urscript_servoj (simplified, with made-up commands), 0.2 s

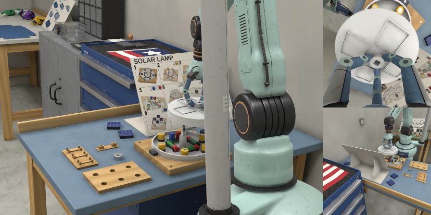R joints 22 4 122 4 46 -20, 336 -138 176, 0 -1 -100, 100 -7 0, 28, tips 0 -23 146, 19 12 147, -18 11 146. Torso joints 256. Base. Camera -664 842 655, 73 -60 -34, -62 -78 4
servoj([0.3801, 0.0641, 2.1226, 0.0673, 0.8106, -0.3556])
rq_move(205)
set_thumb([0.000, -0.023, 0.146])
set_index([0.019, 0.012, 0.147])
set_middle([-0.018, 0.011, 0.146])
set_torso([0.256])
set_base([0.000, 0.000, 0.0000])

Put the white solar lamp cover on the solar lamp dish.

servoj([0.2805, 0.0411, 2.1414, 0.0569, 0.8204, -0.2236])
rq_move(231)
set_thumb([0.000, -0.008, 0.140])
set_index([0.001, 0.000, 0.137])
set_middle([-0.003, 0.001, 0.137])
set_base([0.000, 0.000, -0.0001])
